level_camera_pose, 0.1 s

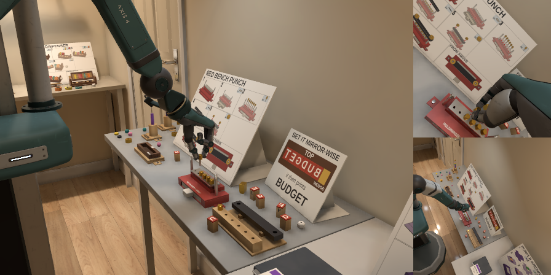R -29 368 947, 0 100 0, 88 0 47, 0, tips 15 36 124, 16 58 126, 6 45 63. Base. Camera 474, -1 32 95, 100 3 0
R493592487500600500588500547000t500500500i500500500m500500500 B500500500

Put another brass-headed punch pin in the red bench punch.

R492596490500600500587500549000t501512496i501490497
